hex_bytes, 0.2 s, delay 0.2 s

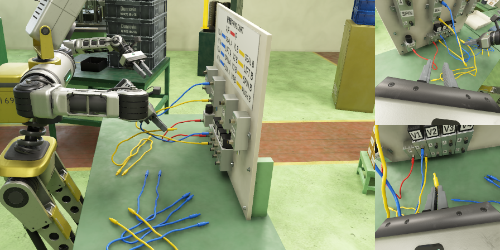R -71 591 1346, 65 75 16, 23 0 -97, 4. L -163 479 1663, 66 51 -55, -64 0 -77, 26. Base. Camera 758, 1 39 92, 100 -3 0

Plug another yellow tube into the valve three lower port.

8578EEA327B47FE87BFFE800800800800800800C27800800800
